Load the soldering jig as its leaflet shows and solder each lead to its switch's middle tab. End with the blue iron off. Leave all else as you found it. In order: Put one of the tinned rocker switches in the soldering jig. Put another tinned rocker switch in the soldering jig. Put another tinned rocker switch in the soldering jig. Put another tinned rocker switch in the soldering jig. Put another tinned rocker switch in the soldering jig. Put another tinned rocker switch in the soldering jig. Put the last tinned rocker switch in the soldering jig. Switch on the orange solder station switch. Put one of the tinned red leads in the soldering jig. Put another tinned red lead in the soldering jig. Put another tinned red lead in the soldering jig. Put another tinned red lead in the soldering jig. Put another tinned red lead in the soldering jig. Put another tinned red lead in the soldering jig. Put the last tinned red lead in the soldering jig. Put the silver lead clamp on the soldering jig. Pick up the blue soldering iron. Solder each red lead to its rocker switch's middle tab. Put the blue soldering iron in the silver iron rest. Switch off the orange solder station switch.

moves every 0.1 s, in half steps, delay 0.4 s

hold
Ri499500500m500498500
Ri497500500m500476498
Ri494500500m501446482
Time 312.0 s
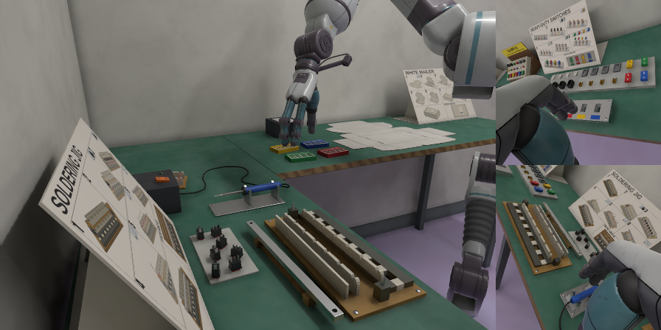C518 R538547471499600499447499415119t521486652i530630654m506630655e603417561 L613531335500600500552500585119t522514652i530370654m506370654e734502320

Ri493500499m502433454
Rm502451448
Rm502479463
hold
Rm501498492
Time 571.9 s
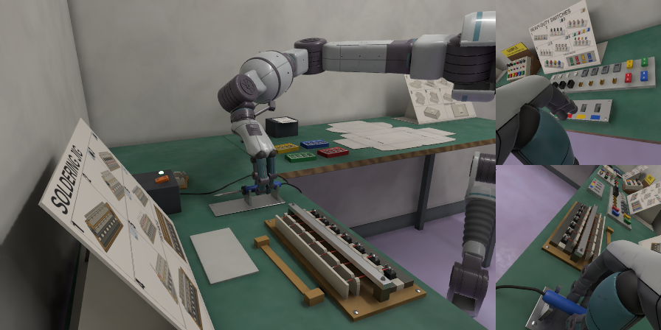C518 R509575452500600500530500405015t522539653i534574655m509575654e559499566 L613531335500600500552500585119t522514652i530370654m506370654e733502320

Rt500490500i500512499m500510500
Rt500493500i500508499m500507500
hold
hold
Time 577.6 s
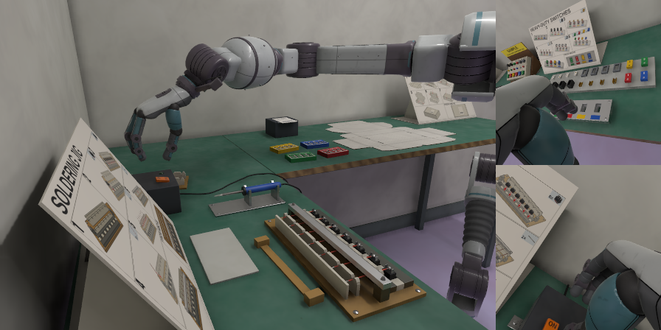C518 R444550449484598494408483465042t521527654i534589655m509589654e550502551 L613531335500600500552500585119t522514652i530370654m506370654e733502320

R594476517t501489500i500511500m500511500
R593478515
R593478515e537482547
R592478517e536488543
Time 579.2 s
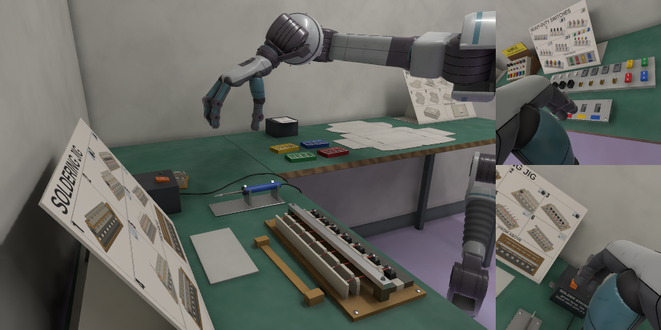C518 R494534457484598494408482465087t522505654i534612655m509612654e570490578 L613531335500600500552500585119t522514652i530370654m506370654e733502320

hold
hold
hold
hold
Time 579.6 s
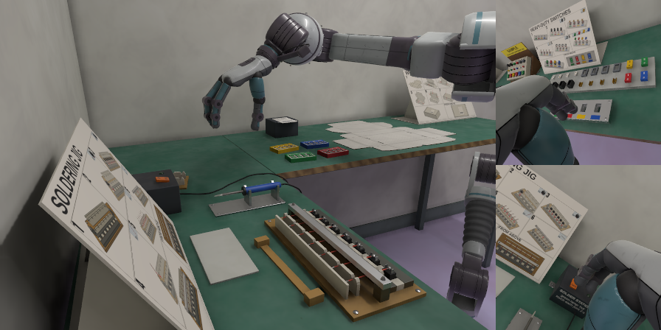C518 R494534457484598494408483465087t522505654i534612655m509612654e570490578 L613531335500600500552500585119t522514652i530370654m506370654e733502320

hold
hold
hold
hold
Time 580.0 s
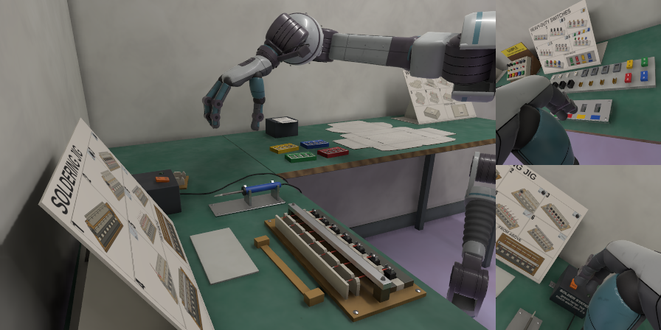C518 R494534457484598494408483465087t522505654i534612655m509612654e570490578 L613531335500600500552500585119t522514652i530370654m506370654e733502320

done
